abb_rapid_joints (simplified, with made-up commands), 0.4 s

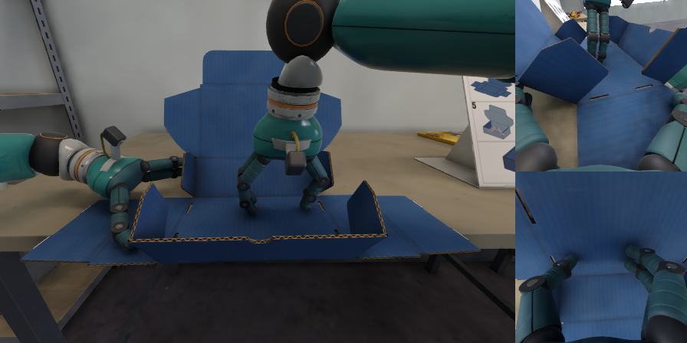R joints 89 41 -65 107 63 -90 -11, 488 -35 801, 21 5 -98, -5 100 4, 70, tips 0 -44 145, 12 43 146, -12 42 146. L joints 57 53 -39 74 139 -74 -14, 495 122 806, -17 -95 -26, -97 21 -12, 126, tips 0 102 126, 12 -103 128, -12 -101 130. Torso joints 407. Base. Head 0 22. Camera 191 0 973, 93 0 -37, 0 -100 0
T_ROB_R: MoveAbsJ [88.8,41.0,-64.9,106.8,63.1,-89.8,-10.5], v10, fine, tool0;
T_ROB_R: g_MoveTo 69.9;
T_ROB_R: Set_thumb [0.0,-44.3,145.3];
T_ROB_R: Set_index [11.5,43.0,146.4];
T_ROB_R: Set_middle [-11.5,42.3,146.5];
T_ROB_L: MoveAbsJ [56.9,52.8,-39.5,74.1,138.8,-73.5,-13.9], v10, fine, tool0;
T_ROB_L: g_MoveTo 126.1;
T_ROB_L: Set_thumb [0.0,101.6,126.0];
T_ROB_L: Set_index [11.5,-102.6,128.3];
T_ROB_L: Set_middle [-11.5,-100.9,129.5];
Set_torso [407.1];
Set_base [0.0,0.0,0.0];
Set_head [-0.1,22.0];

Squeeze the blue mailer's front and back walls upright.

T_ROB_R: MoveAbsJ [87.6,41.4,-65.2,106.6,62.5,-88.2,-11.3], v20, fine, tool0;
T_ROB_R: g_MoveTo 66.6;
T_ROB_R: Set_thumb [0.0,-43.5,146.0];
T_ROB_R: Set_index [11.5,38.9,146.8];
T_ROB_R: Set_middle [-11.5,42.7,146.5];
T_ROB_L: MoveAbsJ [49.1,56.9,-36.8,88.3,137.3,-62.3,-12.3], v150, fine, tool0;
T_ROB_L: Set_thumb [0.0,101.7,126.2];
T_ROB_L: Set_index [11.5,-102.2,128.6];
T_ROB_L: Set_middle [-11.5,-102.1,128.4];
